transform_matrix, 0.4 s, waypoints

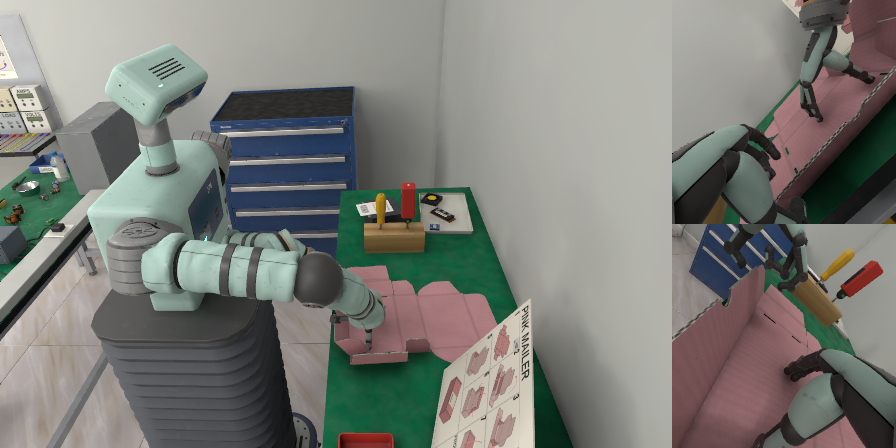R 433 20 842, 2 2 -100, 26 96 3, 81, tips 13 -12 103, 17 89 104, 3 89 104. L 336 138 879, 25 1 -97, -97 -4 -25, 31, tips 13 -9 91, 13 -70 92, 6 -36 62. Base. Camera 444 -852 1745, -9 83 -55, 100 6 -6
right matrix: -0.965 0.261 0.019 0.433 0.261 0.965 0.022 0.020 -0.012 0.026 -1.000 0.842; gripper: 0.081; thumb: 0.013 -0.012 0.103; index: 0.017 0.089 0.104; middle: 0.003 0.089 0.104
left matrix: 0.041 -0.968 0.248 0.336 -0.999 -0.040 0.009 0.138 0.001 -0.248 -0.969 0.879; gripper: 0.031; thumb: 0.013 -0.009 0.091; index: 0.013 -0.070 0.092; middle: 0.006 -0.036 0.062
base: 0.000 0.000 0.000

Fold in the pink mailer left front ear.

right matrix: -0.966 0.260 0.002 0.432 0.260 0.966 -0.002 0.018 -0.003 -0.001 -1.000 0.833; thumb: 0.014 -0.009 0.104; middle: 0.003 0.090 0.107
left matrix: 0.064 -0.950 0.306 0.326 -0.998 -0.060 0.024 0.182 -0.004 -0.307 -0.952 0.900; gripper: 0.032; middle: 0.006 -0.037 0.062
